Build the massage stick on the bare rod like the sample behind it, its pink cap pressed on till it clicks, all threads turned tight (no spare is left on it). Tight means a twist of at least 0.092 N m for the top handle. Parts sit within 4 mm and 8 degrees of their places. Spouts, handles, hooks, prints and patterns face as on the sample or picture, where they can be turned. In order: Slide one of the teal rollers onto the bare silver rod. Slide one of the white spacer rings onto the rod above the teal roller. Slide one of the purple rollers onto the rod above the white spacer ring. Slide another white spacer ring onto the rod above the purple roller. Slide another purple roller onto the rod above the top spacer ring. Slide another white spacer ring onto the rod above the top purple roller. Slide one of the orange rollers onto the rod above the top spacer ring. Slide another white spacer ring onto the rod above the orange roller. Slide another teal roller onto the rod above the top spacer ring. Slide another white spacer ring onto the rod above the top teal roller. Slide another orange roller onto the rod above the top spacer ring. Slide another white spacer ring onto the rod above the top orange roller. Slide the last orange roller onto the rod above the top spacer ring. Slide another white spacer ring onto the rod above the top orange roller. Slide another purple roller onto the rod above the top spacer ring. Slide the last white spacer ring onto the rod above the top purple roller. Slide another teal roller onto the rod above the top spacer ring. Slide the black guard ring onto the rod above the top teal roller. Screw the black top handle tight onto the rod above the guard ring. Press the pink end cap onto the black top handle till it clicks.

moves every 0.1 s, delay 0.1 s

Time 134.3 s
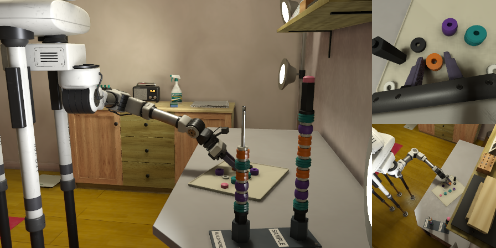C512 R553620596573567489485500401040e426556631

hold
hold
R500499500
R500494500
R500486500e501487502
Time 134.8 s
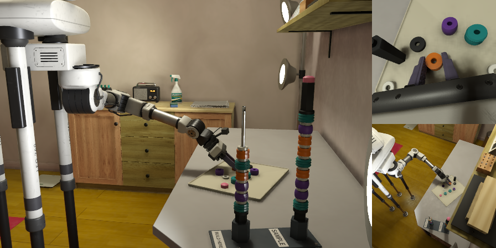C512 R553620596573567488485500401031e426556631

R500473499e501478503
R499462495500501500500e500473503
R497458484500504500500e498470503
R495459473500507500500e502468502
R493462460500510500500
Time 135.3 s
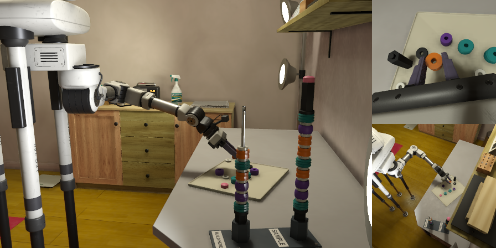C512 R552605593573567487483500402031e426545632

R491464449500512500500
R490465445500513500500
R489465445500514500500e512472495
R489465445500514500500e514473494
R489464445499514500500e515476493
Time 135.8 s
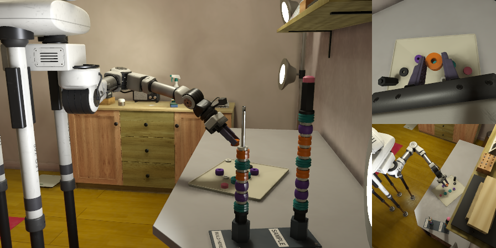C512 R546583564568567470459500409031e432527630

R489464445499513500500
R489465445500513500500
R489465446500513500500
R489465446499514500500
R489465446499514500500
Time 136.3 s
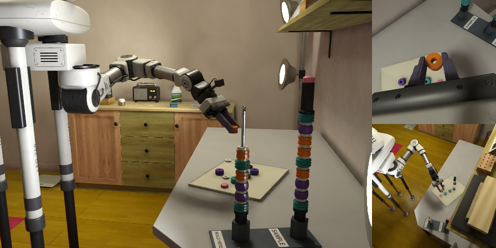C512 R540566537559567456440500420031e440518626

R489464446500513500500
R489464446500513500500
R488465446500514500500
R488465446499513500500
R488465446499513500500
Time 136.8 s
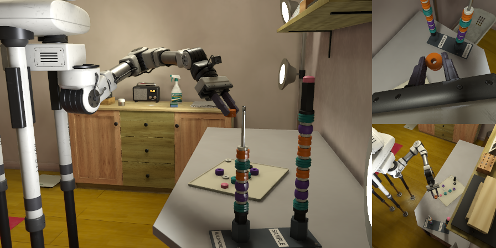C512 R533545505545567441420500440031e459510614

R489466448500514500500
R491470451500514500500
R496479457499509500500
R502488464499504499500e527504474
R505496475e522507479
